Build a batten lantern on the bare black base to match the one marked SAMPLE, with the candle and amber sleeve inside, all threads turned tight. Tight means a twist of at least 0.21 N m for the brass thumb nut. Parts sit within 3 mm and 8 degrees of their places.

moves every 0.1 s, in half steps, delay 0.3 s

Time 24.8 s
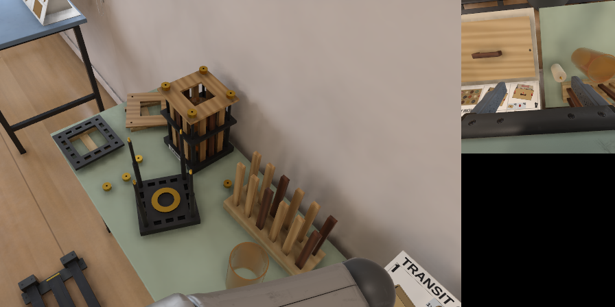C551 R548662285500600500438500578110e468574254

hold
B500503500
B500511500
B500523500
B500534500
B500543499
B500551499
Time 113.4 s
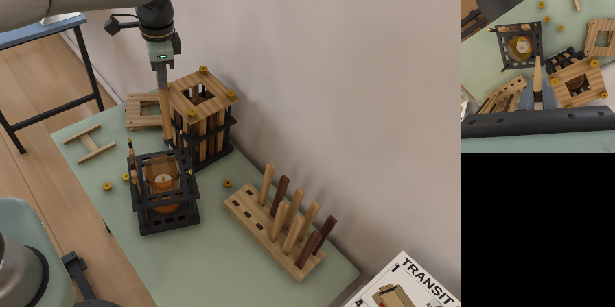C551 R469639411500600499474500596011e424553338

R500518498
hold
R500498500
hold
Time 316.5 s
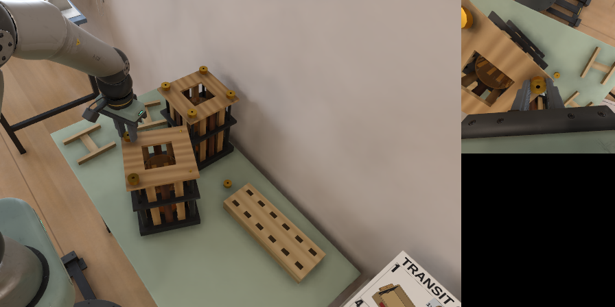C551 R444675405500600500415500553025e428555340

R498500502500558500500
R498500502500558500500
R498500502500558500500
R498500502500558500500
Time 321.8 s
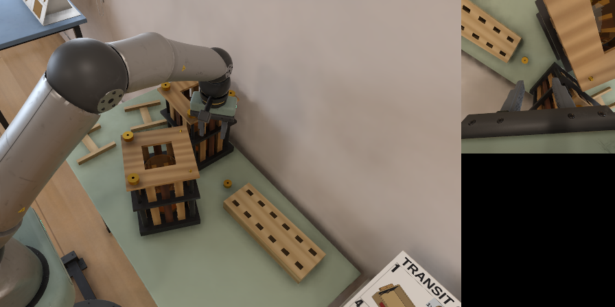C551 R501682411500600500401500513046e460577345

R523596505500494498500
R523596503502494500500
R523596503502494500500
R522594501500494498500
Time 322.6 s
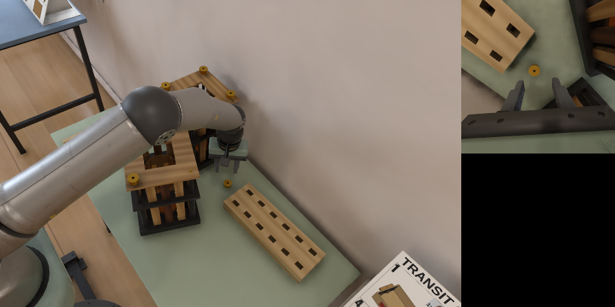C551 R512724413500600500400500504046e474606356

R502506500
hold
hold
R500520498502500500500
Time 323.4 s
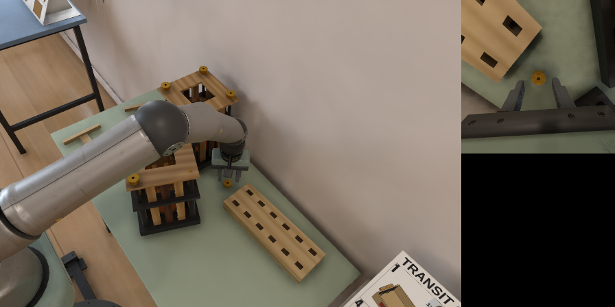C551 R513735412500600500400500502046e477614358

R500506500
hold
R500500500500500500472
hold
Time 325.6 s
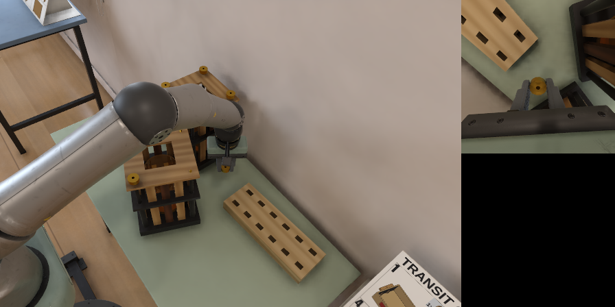C551 R509707408501600501401501490026e470589347

R474404472498476500500
R469410470498474500500
R466418464500472502500
R464440459500468502500
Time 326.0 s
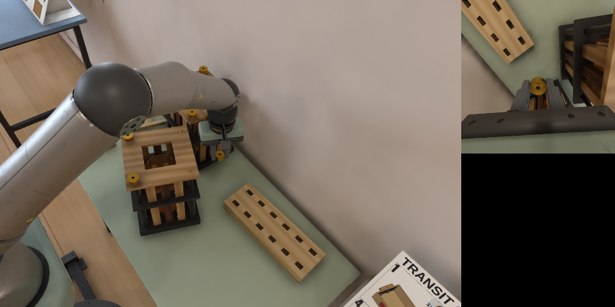C551 R504685402501600501403501474026e462574336

R461464457500464500500
R459482457500464500500
R459492455500466500500e476476461
R461502457498466500500
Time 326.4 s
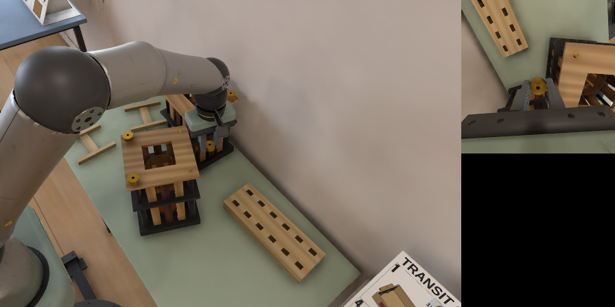C551 R496670394500600501412501452026e453564326

R464510459498466500500
R469510470500474502500
R479506479500478502500
R490502489500464500500
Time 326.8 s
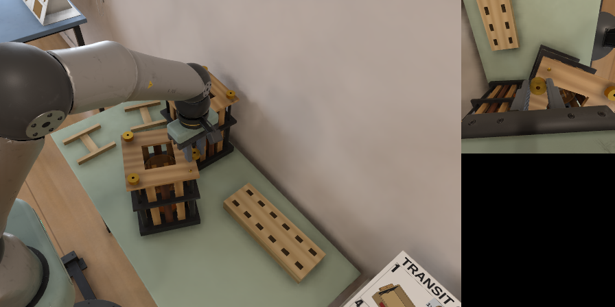C551 R487669384501600500428501430026e447559319

R497500496500442500500
R502500500500422500500
R502500500500416500500
R500500500500446500500
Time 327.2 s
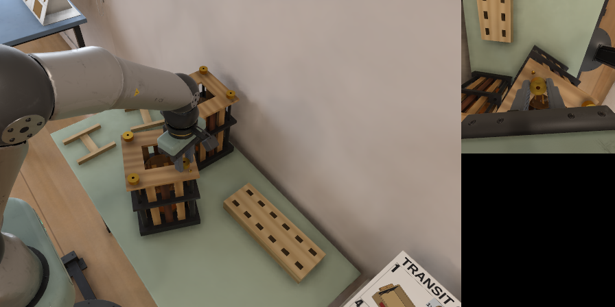C551 R483670380500600501449501414026e447558315

R500500500500482500500
hold
hold
R506504501
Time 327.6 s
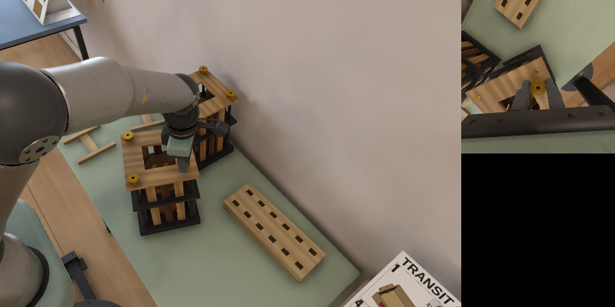C551 R483670380500600500494500400026e450560312

R514510502
R516512502
R514510500
R508508501
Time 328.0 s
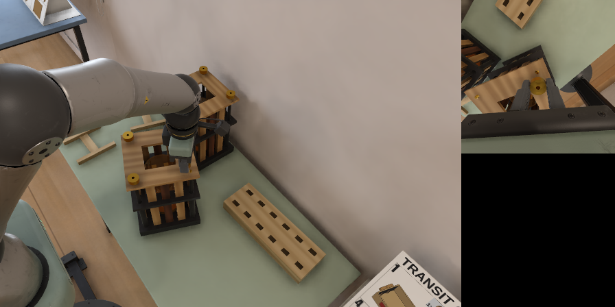C551 R484671380500600500494500400026e452561313

R504508499
R500508500
R500508500
R500508500
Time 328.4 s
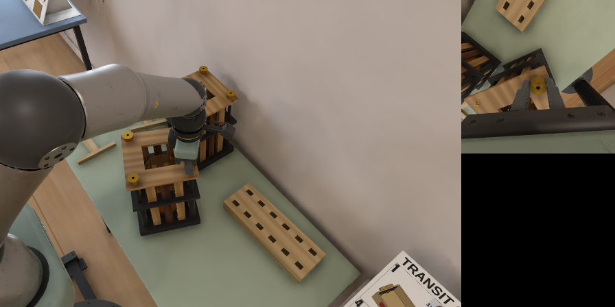C551 R487673380500600500494500400026e454563313

R500506502500504500500
R500504502500530498500
R500504502500560500500
R498504502500584500500
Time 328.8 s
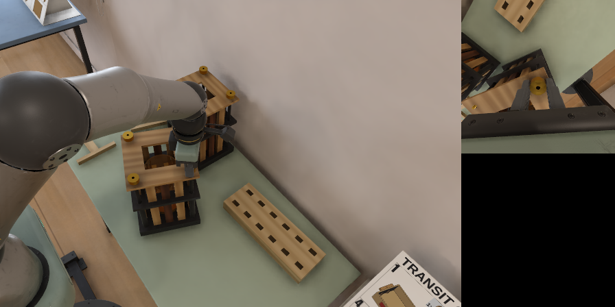C551 R487674380500600500493500400026e455563314

R498504502500600500500
R498504502502606500500
R498504502502608500500
R498504502500608502500
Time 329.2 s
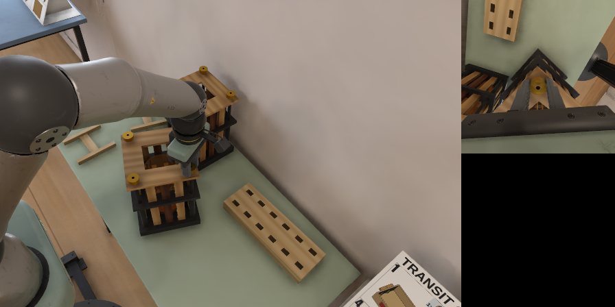C551 R487674380500600500438500421026e450560319

R498504502500608502500
R498504502500608500500e485496518
R498504500500608500500
R498504500502608502500
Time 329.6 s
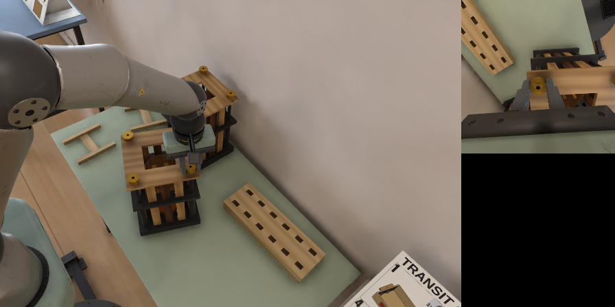C551 R487674380500600500400500491026e444558324

R498504500502608502500
R498504500500608502500
R498504500500608502500
R496504501502608502500
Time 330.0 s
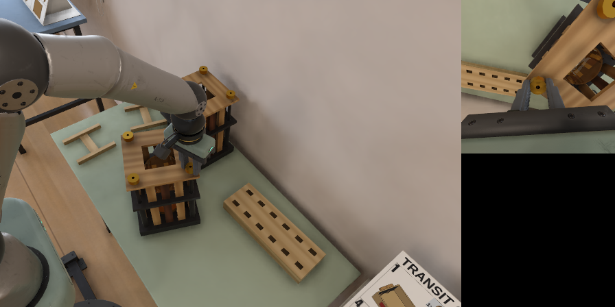C551 R487675380501600500426500567025e441557329

R496502501502608502500
R496502501502608502500
R496502503502608502500
R496502503502608502500
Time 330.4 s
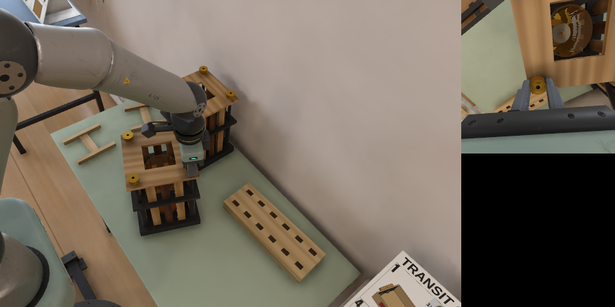C551 R487675380501600500499500600025e437556333

R496502503502608502500
R496502503502606500500
R497502505502606500500
R497502505502608500500e492500513
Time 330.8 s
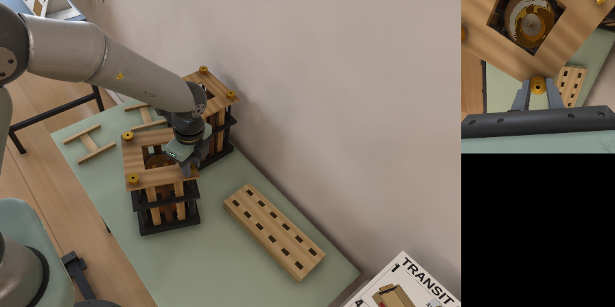C551 R487675380500600500573500569025e433556337

R499502504502608500500
R499502504502608500500
R499502504502600500500
R499502504502562500500
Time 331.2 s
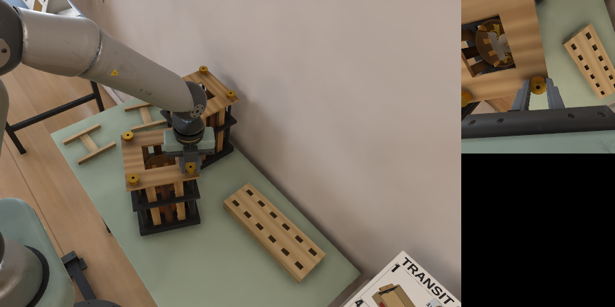C551 R487675380500600499600500494025e431556341

R501502504502522500500
hold
hold
R500500500500500500500
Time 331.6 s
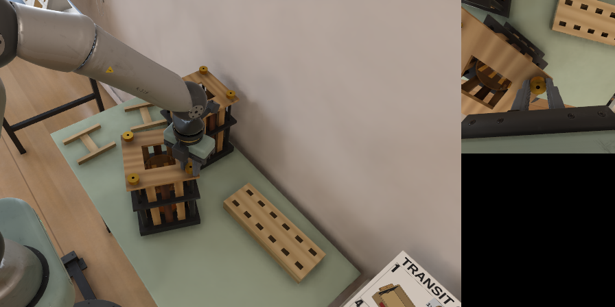C551 R486675380500600500586500449025e429557344

hold
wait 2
R500502502502470498511
R501502504502438498500
R501502504502414500500
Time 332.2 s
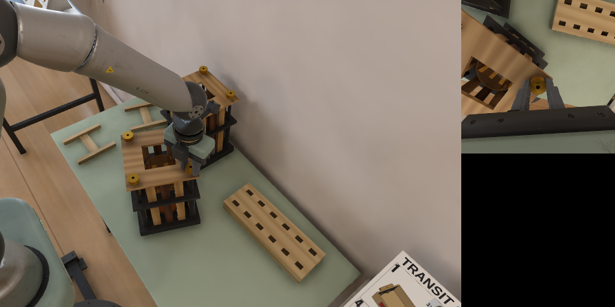C551 R486675380500600499586500448025e429557343

R500500502500400500500
R500500498500394500500
R500500500500394500500
R500500500500394500500
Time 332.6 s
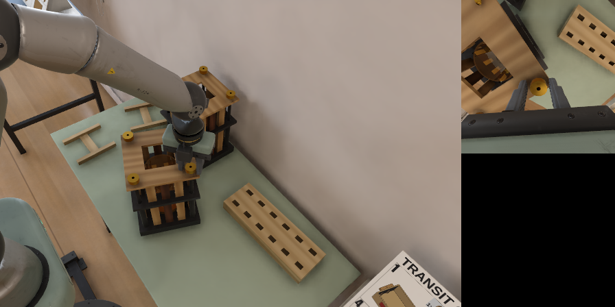C551 R487675380500600501600500497036e431556341

R500500500500394500500
R500500500500392500500
R500502500500392500500
R500502500500394498500
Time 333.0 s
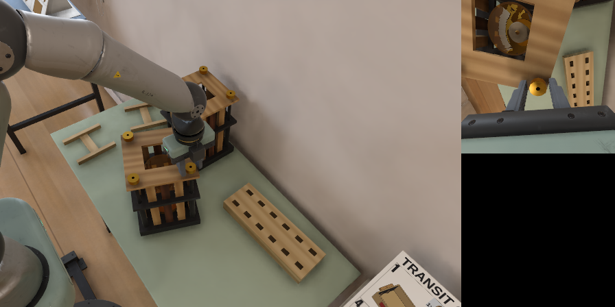C551 R486675380500600500570500571036e434556337

R500500500500394498500e519502477
R500498500500394500500
R500500500500394500500
R500500500498394500500
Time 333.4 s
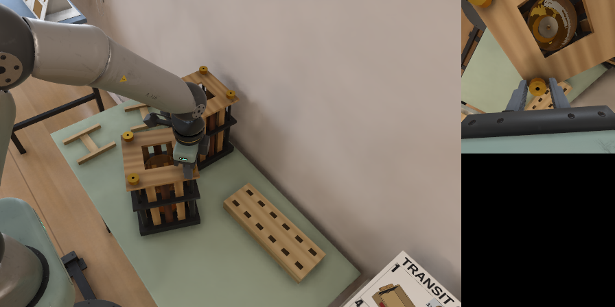C551 R486675380501600501495499600036e438556332

R500500500498394500500
R500500500500394500500
R500500500500394500500
R500500500500394500500
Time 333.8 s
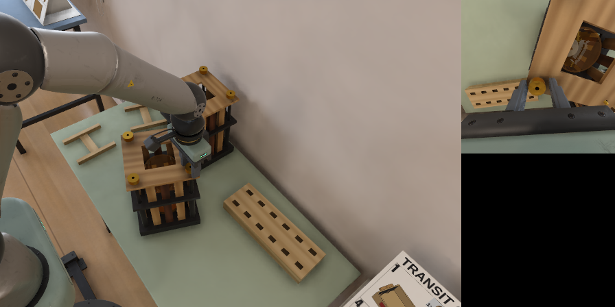C551 R487675380500600500423500564036e442557328

R500502500500394500500
R500500500500394498500e524510472
R500500500500394498500
R500500498500394500500
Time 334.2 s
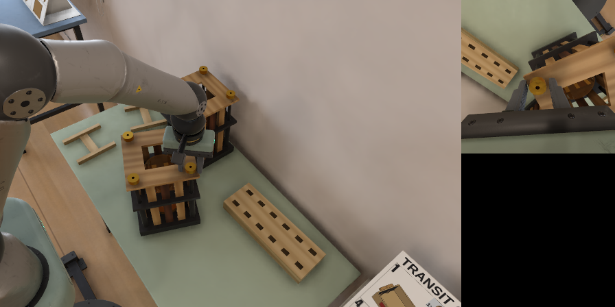C551 R487675380500600500401500487036e446558324

R498502500500394500500
R500500500500394500500
R500500500500396500500
R502500500500408500500
